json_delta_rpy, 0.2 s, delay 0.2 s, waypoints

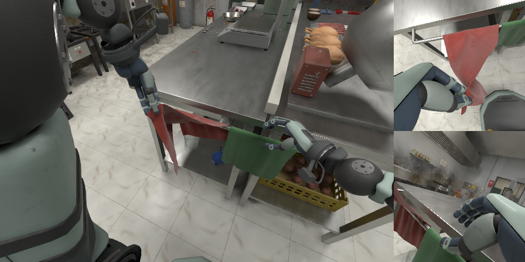R 499 -10 938, 19 70 -69, 74 36 57, 38, tips 13 14 104, 18 64 105, 4 65 105, -10 65 102. L 359 244 1052, -34 -51 -79, -69 -44 57, 0, tips 12 -33 105, 17 -41 105, 2 -40 105, -10 -38 102. Camera 125 33 1298, 62 29 -73, 43 -90 0

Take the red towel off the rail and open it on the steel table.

{"right": {"position": {"x": 6.4, "y": 32.8, "z": -12.3}, "rotation": {"roll": 2.3, "pitch": -1.4, "yaw": 2.0}, "thumb": {"thumb_x": 0.1, "thumb_y": -0.7, "thumb_z": 0.0}, "index": {"index_x": 0.0, "index_y": 0.7, "index_z": 0.0}, "middle": {"middle_x": -0.1, "middle_y": 0.1, "middle_z": 0.0}, "ring": {"ring_x": 0.0, "ring_y": -0.2, "ring_z": 0.0}}, "left": {"position": {"x": 0.0, "y": 1.5, "z": -0.2}, "rotation": {"roll": -0.4, "pitch": -0.1, "yaw": 0.2}, "thumb": {"thumb_x": 3.5, "thumb_y": -23.0, "thumb_z": -9.7}, "index": {"index_x": -0.8, "index_y": 13.8, "index_z": -5.8}, "middle": {"middle_x": 1.4, "middle_y": 4.6, "middle_z": -2.7}, "ring": {"ring_x": 0.0, "ring_y": -0.7, "ring_z": 0.0}}}
